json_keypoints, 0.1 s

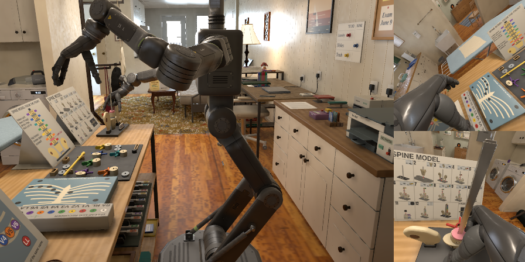R 534 -549 902, 18 42 -89, 92 -40 0, 71, tips 15 -12 123, 15 105 124, 6 43 74, -10 41 66, -21 39 60. L 422 350 1179, -1 2 -100, -100 0 1, 96, tips 15 12 123, 21 -106 124, 4 -106 125, -13 -107 122, -28 -104 102. Base. Camera 96 1377 1297, -3 -96 -27, -100 4 -2
{"right": {"points": [511.7, -599.9, 1008.6, 491.9, -530.9, 902.2, 575.4, -567.3, 902.1], "thumb": [15.5, -11.9, 123.0], "index": [15.3, 105.4, 123.5], "middle": [6.4, 43.1, 74.4], "ring": [-10.0, 40.7, 66.2], "little": [-21.4, 38.7, 59.6]}, "left": {"points": [422.6, 347.7, 1298.7, 363.9, 350.0, 1179.1, 479.9, 350.2, 1178.3], "thumb": [15.1, 12.0, 123.1], "index": [21.1, -105.7, 124.2], "middle": [4.0, -106.2, 125.3], "ring": [-12.5, -106.9, 121.6], "little": [-28.1, -104.4, 102.2]}, "base": [0.0, 0.0, 0.000]}

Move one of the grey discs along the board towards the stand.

{"right": {"points": [511.7, -599.3, 1010.2, 491.8, -530.4, 903.7, 575.4, -566.9, 903.6], "thumb": [15.1, -12.1, 122.8], "index": [15.4, 105.7, 123.4], "middle": [6.4, 43.2, 73.7], "ring": [-10.0, 40.7, 66.3], "little": [-21.2, 38.6, 59.6]}, "left": {"points": [422.6, 347.9, 1298.7, 363.8, 350.2, 1179.1, 479.8, 350.3, 1178.4]}, "base": [0.1, 0.0, 0.000]}
